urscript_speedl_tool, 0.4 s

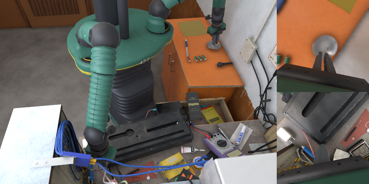R -145 884 333, 0 100 0, 95 0 -31, 0. L 535 918 1200, 21 98 3, 90 -20 38, 10. Base. Camera 942, 0 77 63, 100 0 0

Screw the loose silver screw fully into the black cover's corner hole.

speedl(in_tool([-0.005, 0.024, 0.000, -0.01, 0.00, -1.69]), a=5) # right
rq_move(254) # right
speedl(in_tool([0.000, 0.000, 0.000, 0.00, 0.00, 0.00]), a=5) # left
rq_move(232) # left
set_base([0.000, 0.000, 0.000])
